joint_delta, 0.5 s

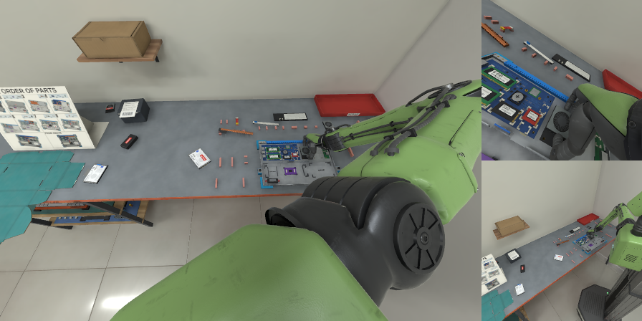R joints -60 92 93 -15 120, 324 -545 15, -4 11 -99, 86 -51 -9, 33, tips 15 14 109, 16 80 110, 6 43 71, -10 40 64. Torso joints 742. Base. Camera 108 -37 682, 44 -27 -86, -53 -85 0

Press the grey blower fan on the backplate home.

R499500499502500501t500500500i500500500m500500502r500500502 T528 B500500500
